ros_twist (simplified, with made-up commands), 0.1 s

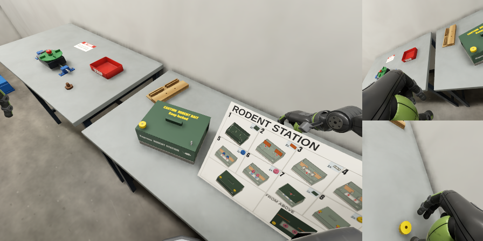R 430 -509 63, 1 0 -100, 100 7 1, 41, tips 15 19 124, 24 75 126, 6 75 125, -10 40 66, -21 39 59. L 434 329 334, 0 1 -100, -94 34 0, 11, tips 15 -29 124, 15 -65 126, 6 -44 74, -10 -40 66, -21 -39 59. Base. Camera 98 -16 628, 64 -13 -76, -20 -98 0

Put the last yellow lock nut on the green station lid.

right_twist: {linear: {x: 0.000, y: 0.000, z: 0.000}, angular: {x: 0.00, y: 0.00, z: 0.00}}
right_gripper: {position: 0.042}
right_thumb: {thumb_x: 0.000, thumb_y: 0.000, thumb_z: 0.000}
right_index: {index_x: 0.000, index_y: 0.000, index_z: 0.000}
right_middle: {middle_x: 0.000, middle_y: 0.000, middle_z: 0.000}
right_ring: {ring_x: 0.000, ring_y: 0.000, ring_z: 0.000}
right_little: {little_x: 0.000, little_y: 0.000, little_z: 0.000}
left_twist: {linear: {x: 0.000, y: 0.000, z: 0.000}, angular: {x: 0.00, y: 0.00, z: 0.00}}
left_gripper: {position: 0.010}
left_thumb: {thumb_x: 0.000, thumb_y: 0.000, thumb_z: 0.000}
left_index: {index_x: 0.000, index_y: 0.000, index_z: 0.000}
left_middle: {middle_x: 0.000, middle_y: 0.000, middle_z: 0.000}
left_ring: {ring_x: 0.000, ring_y: 0.000, ring_z: 0.000}
left_little: {little_x: 0.000, little_y: 0.000, little_z: 0.000}
cmd_vel: {linear: {x: 0.000, y: 0.000}, angular: {z: 0.00}}
